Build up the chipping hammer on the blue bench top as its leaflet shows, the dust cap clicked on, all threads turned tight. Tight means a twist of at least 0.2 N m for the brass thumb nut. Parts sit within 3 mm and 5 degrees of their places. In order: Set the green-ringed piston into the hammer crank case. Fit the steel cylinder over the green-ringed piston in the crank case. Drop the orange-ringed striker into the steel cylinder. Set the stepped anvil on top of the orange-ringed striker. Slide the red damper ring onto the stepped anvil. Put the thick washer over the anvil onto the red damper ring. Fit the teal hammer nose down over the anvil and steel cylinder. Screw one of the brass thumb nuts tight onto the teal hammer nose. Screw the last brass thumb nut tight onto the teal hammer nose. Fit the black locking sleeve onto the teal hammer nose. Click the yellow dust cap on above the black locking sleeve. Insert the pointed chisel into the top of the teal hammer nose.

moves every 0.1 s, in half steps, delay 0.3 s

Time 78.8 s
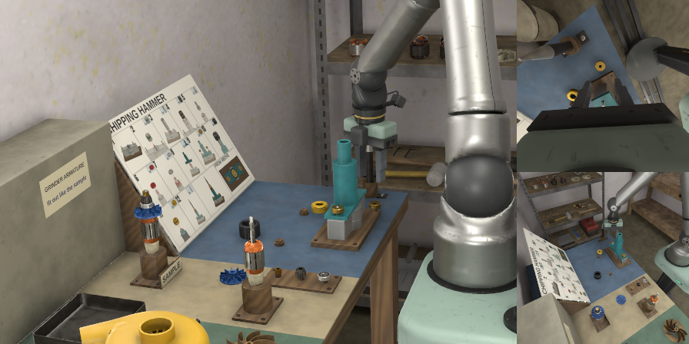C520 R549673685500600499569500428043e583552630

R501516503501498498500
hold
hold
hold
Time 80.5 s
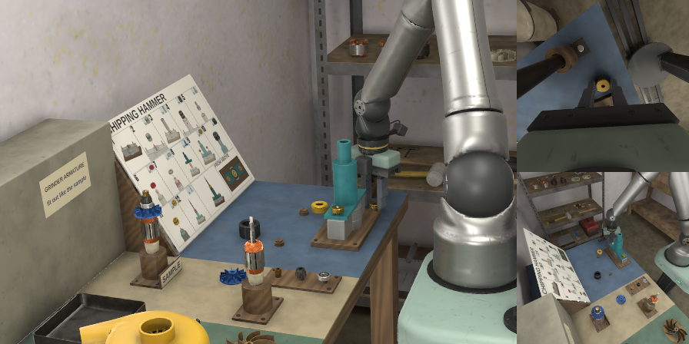C520 R551687687500600500571500430025e582558639

hold
R500480500502516501500
R500460500502532501500
R501454498500546500500
R500454500497556501500
R500454500499560502500
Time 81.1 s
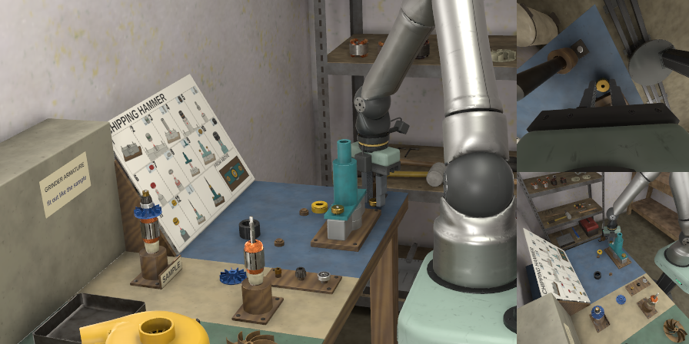C520 R551682687500600501562501422025e581556636

R500454500500562500500
R500454500498562499500
R500452500498562499500
R500454500500560500500
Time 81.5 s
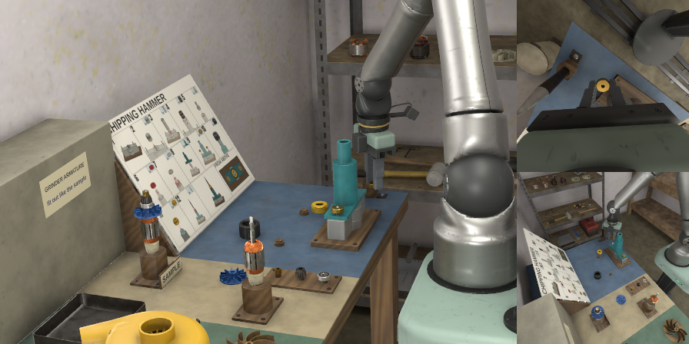C520 R551672687500600500521501402025e579551628

R500454500500560500500
R498454499500562500500
R495454496500562500500
R488462487498560499500
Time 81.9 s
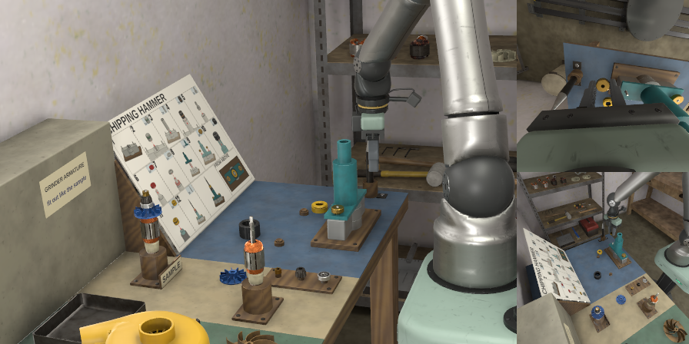C520 R551663687500600500480500402025e577548622

R480468480498560499500
R471478475500560500500
R468490470500560500500
R465504466500550500500
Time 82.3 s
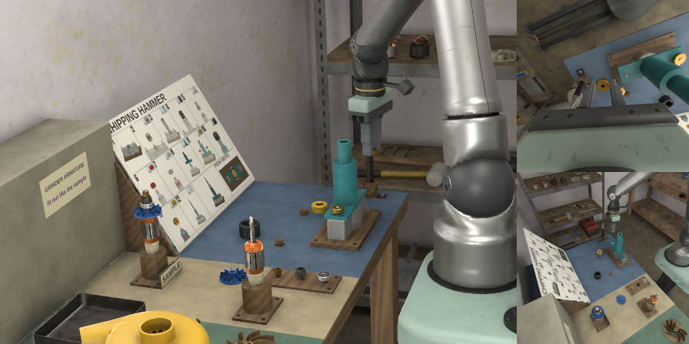C520 R549654685500600500437500422025e575545615

R463518466500536500500
R473540475500518500500
R486556486e493510531
R495552496
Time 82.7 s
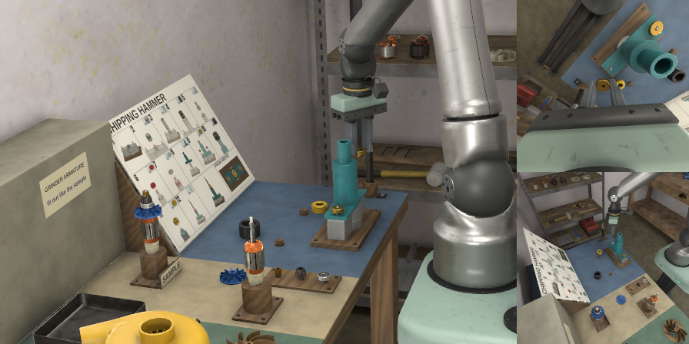C520 R540653677500600500410500456025e572543610

R498534499
R501518498500500500500
hold
hold
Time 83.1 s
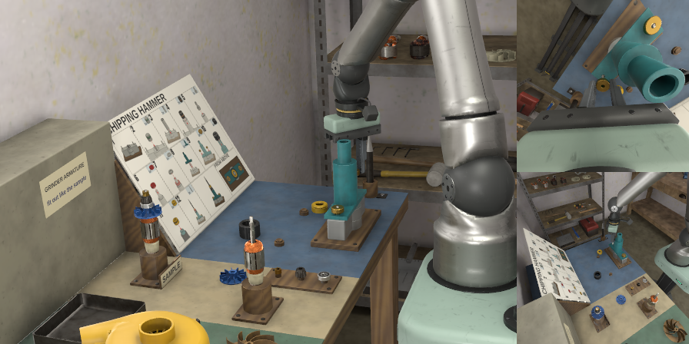C520 R538663676500600500409500458025e571545615

hold
R499506502
R499512502
R498514499
R499514497
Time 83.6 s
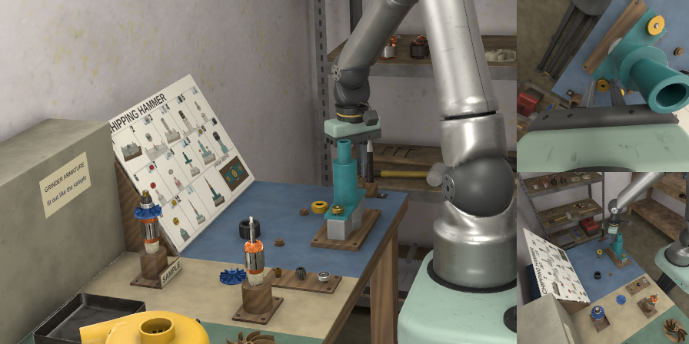C520 R539665676500600500409500458025e570546616

R500514500
R500514500
R500510500
R500504500500502500500
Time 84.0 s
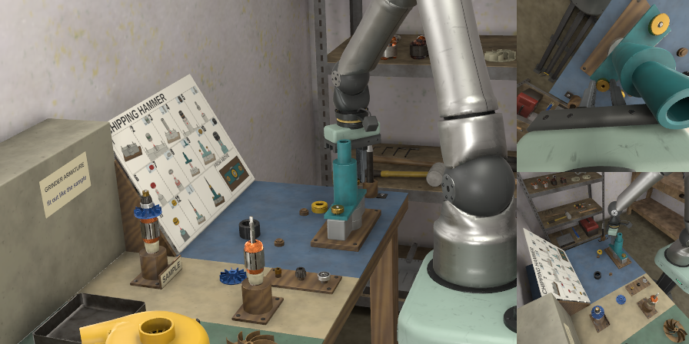C520 R538668676500600500409500458025e570546618

hold
hold
R500502500500544500500
R500502500500588500500
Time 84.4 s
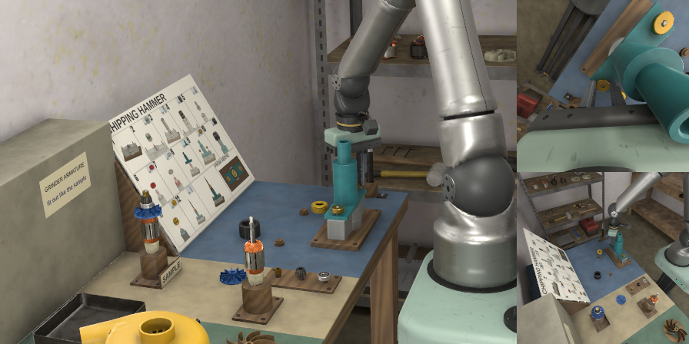C520 R538669676500600500409500459025e569547619

R500502500500604500500
R500502500500598500500
R500502500500560500500
R500502500500522500500
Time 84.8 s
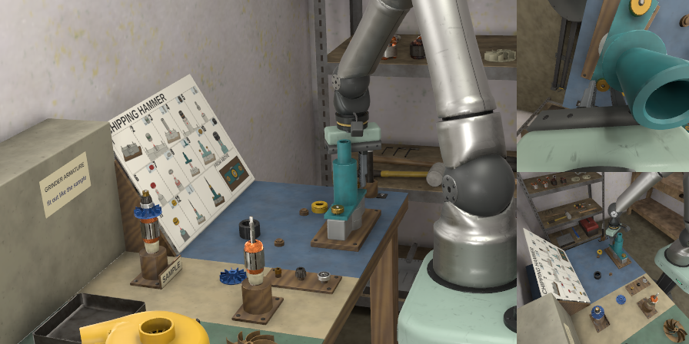C520 R538669676500600500401500510025e566547618

hold
hold
R500502500500500500510
R500502500500500500503
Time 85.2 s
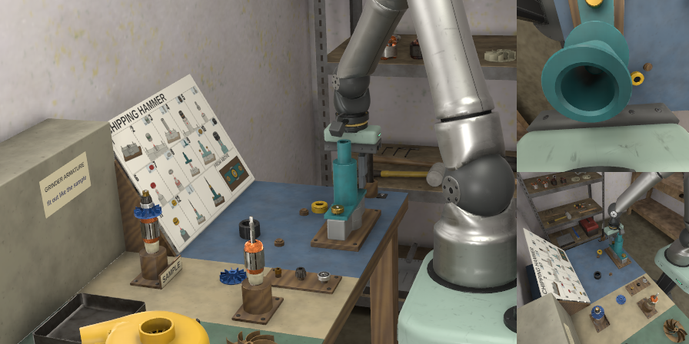C520 R538669676500600500407500536025e565547617

R501502503
R504500512
R507498522
R503498522
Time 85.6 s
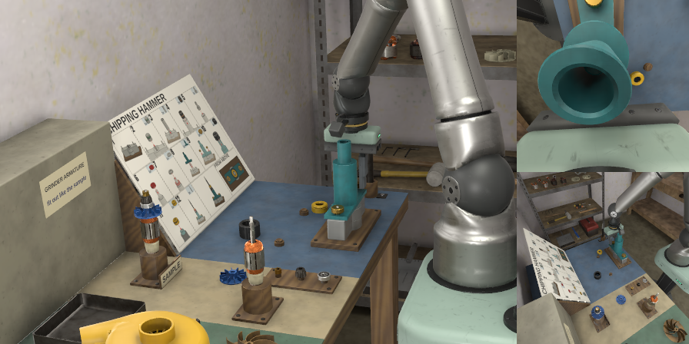C520 R538670676500600500407500536028e565547617

R495500509
R483500477
R476500449
R485500454
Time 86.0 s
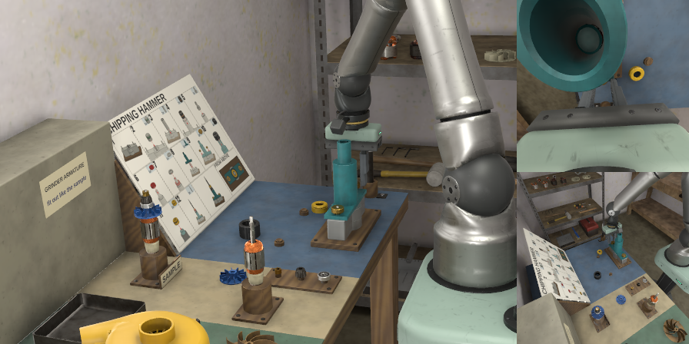C520 R539670679500600500407500536028e565548619

R506500483
R523500525
R524500551
R514500545e505512527
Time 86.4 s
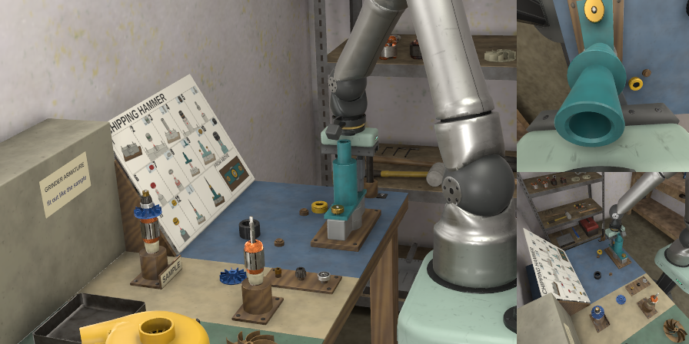C520 R537670672500600500407500536028e564546615

R494500517
R477500475
R474500448
R486500455
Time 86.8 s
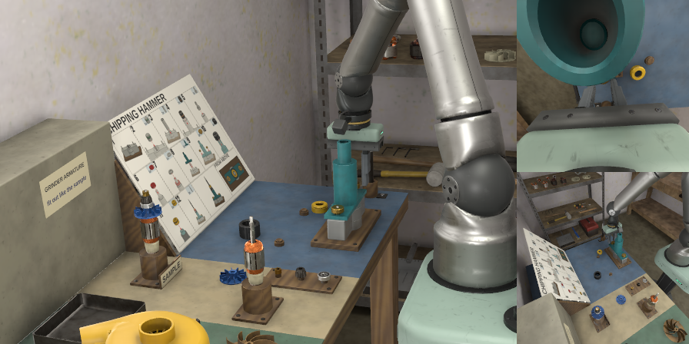C520 R540670680500600500407500536028e565548619

R509500482
R526500522
R526500552
R513500547
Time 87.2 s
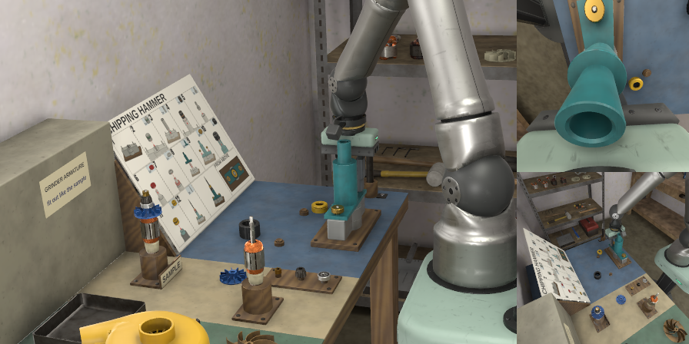C520 R538670672500600500407500536029e565546615

R491500518
R472500477
R473500450
R485500452
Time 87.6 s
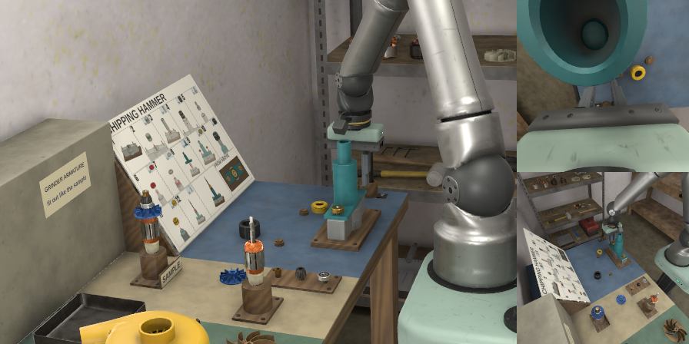C520 R539670680500600500407500536029e565548620

R509500482
R526500522
R527500550
R513500547
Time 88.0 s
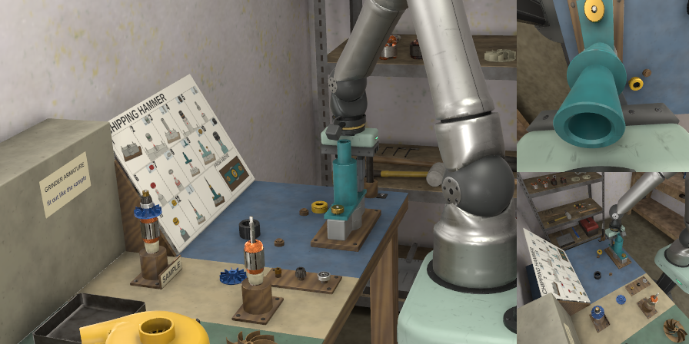C520 R538670672500600500407500536029e565546615

R491500520
R474500478
R472500447
R485500452
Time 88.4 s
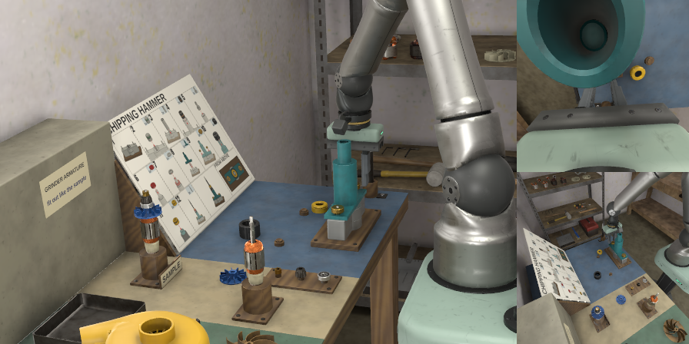C520 R539670680500600500407500536029e565548620

R509498482
R528500523
R527500550
R513500547
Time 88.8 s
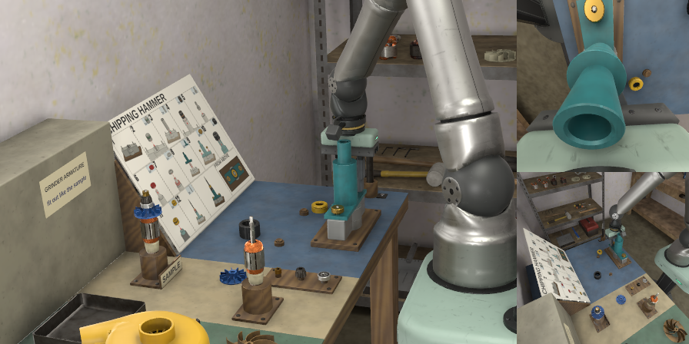C520 R537670672500600500407500536028e564546615

R491500520
R472500477
R474500448e503488474
R485500452
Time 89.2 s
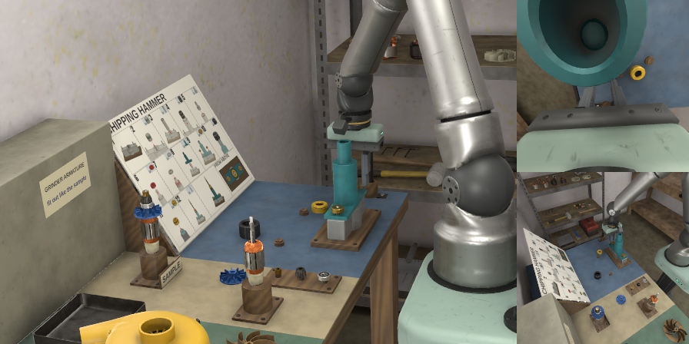C520 R540670680499600500407500537028e565548619

R509500482
R526500522
R527500550
R514502545
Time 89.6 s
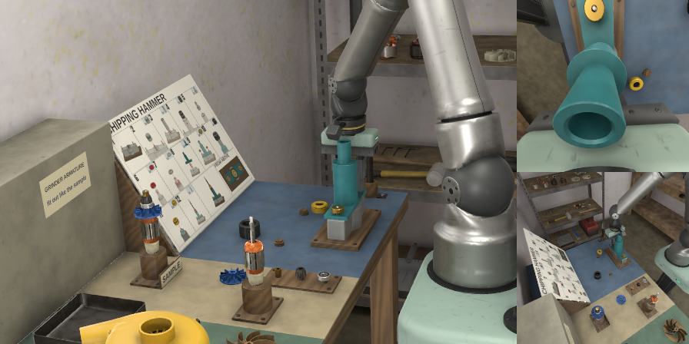C520 R538670672500600500407500536028e565546615

R489500517
R472500477
R471500451
R472500460
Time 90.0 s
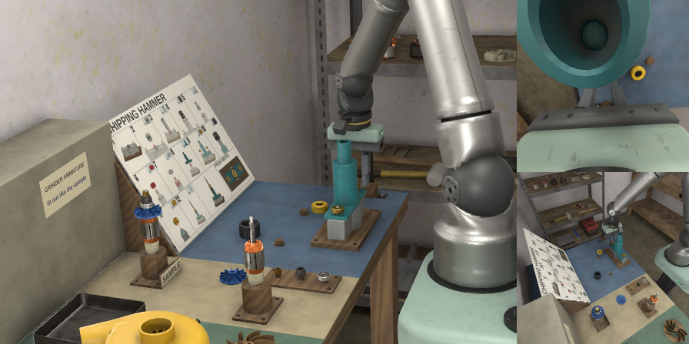C520 R540670680500600500407500536028e566548619

R484498486
R491498501
hold
hold
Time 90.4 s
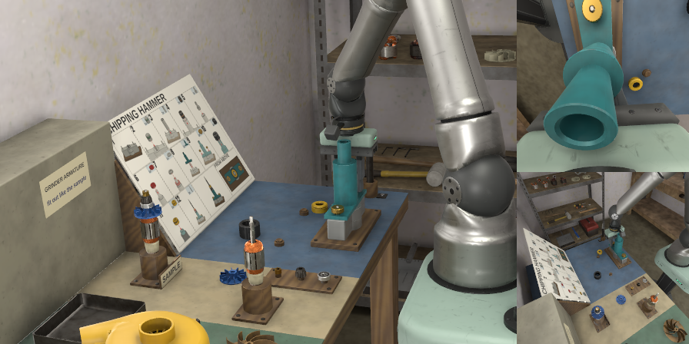C520 R536670672501600500407501537029e564547616

R506498500
R520498497
R529500519
R527502550
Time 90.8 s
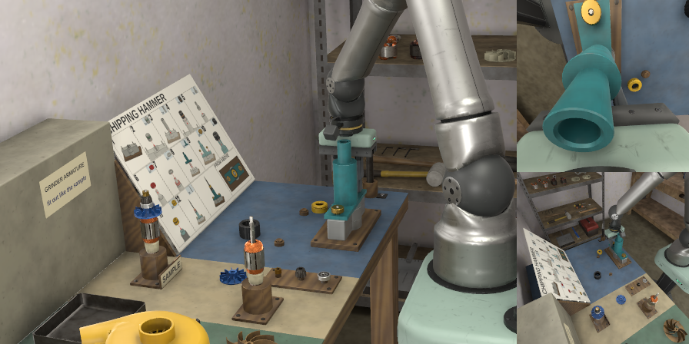C520 R536670672500600499407501537028e564547616

R518502551
R493500525
R474500484
R473500452
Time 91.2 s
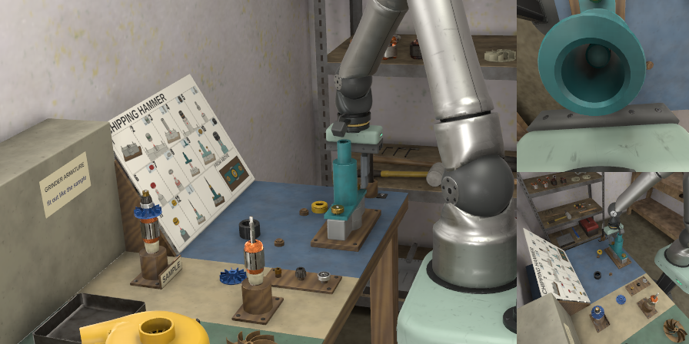C520 R540670679499600500407499536028e565548619

R480500448
R504500472
R521500512
R529500549
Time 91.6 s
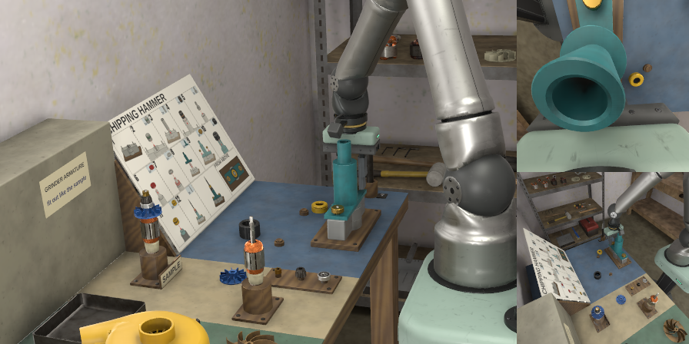C520 R537670674501600500407500536029e564547617

R518500551
R496500530
R479500488
R473500452
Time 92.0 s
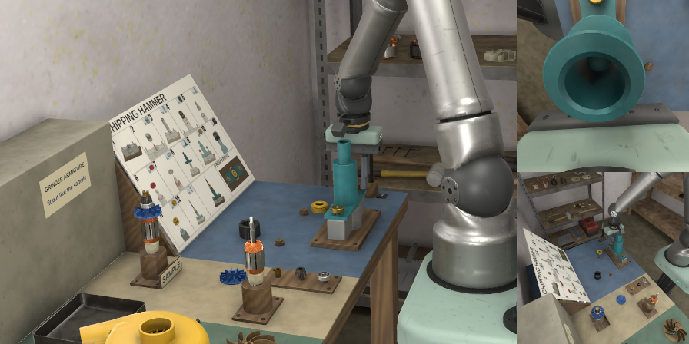C520 R539670677499600500407499536028e565547617

R481500446
R504500472
R523500513
R529500549
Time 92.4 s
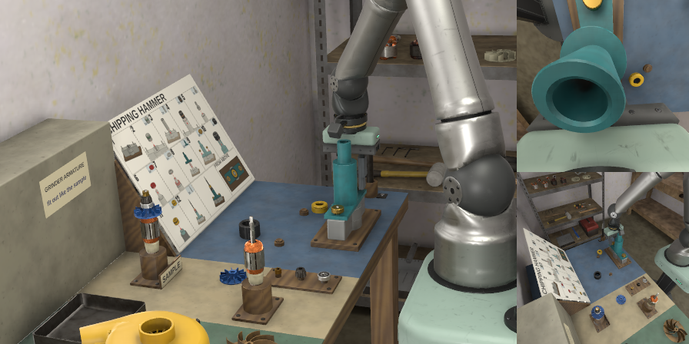C520 R537670673501600500407501536028e564547616

R519502554
R494502528
R482500502
R483500483e500496494
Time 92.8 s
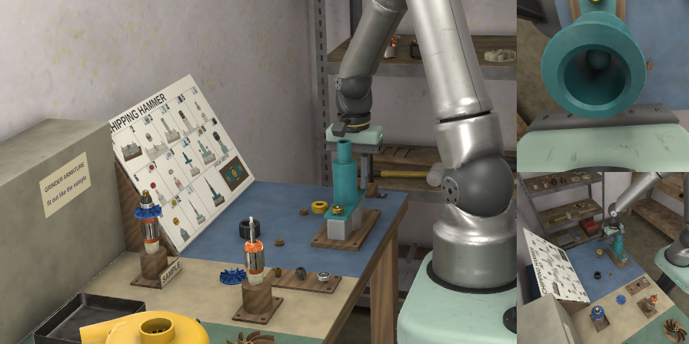C520 R540670679499600500407499536028e565548619

R483500475
R480500472
R479500469
R479500471
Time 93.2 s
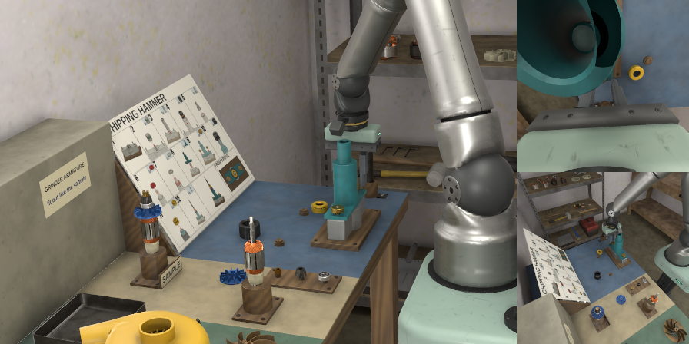C520 R539670680501600502407500536029e565548619

hold
R487500500
hold
hold
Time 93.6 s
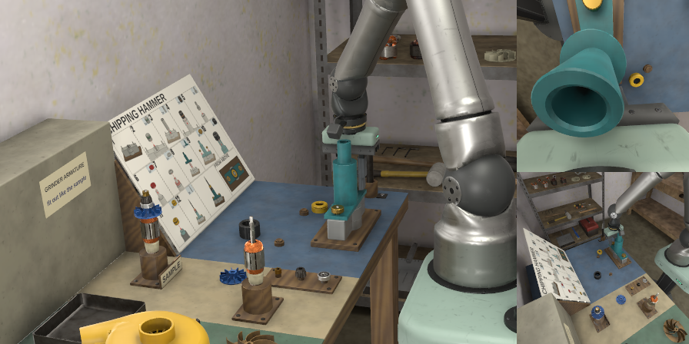C520 R538670675501600500407501536030e564547617

R497500503501500503471
R504500506
R502500507
R502500507
hold
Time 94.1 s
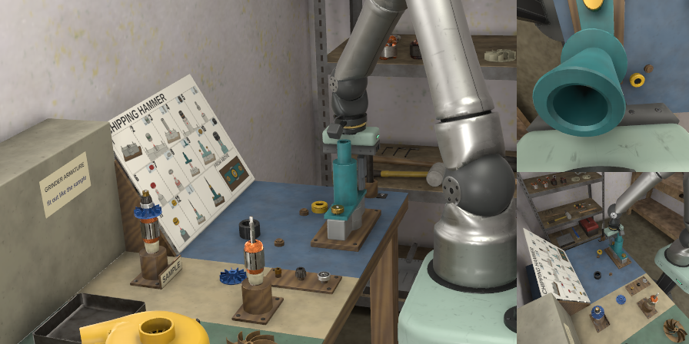C520 R538670675501600500407501537025e564547617

hold
R502500507501526503500
R502500507502552501500
R502500505502562501500
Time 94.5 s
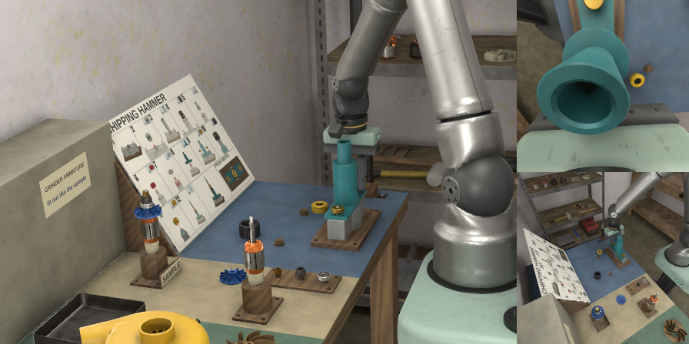C520 R538670675501600499407501537025e565547617

R501500503500566500500
R500500500500566500500
R500500500501558498500
R500500500500536500500
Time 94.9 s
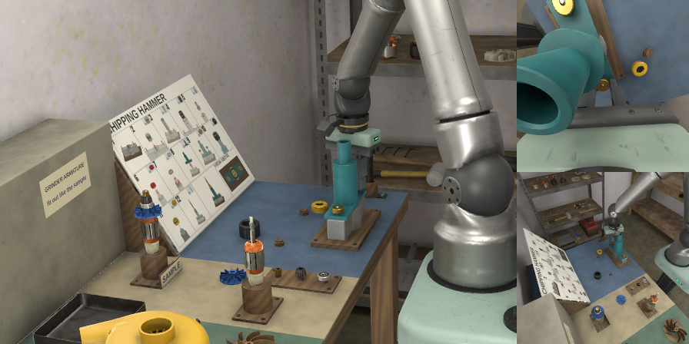C520 R538670676499600500426500568025e563547617

R500500500500514500500
hold
hold
R500500500500500500512
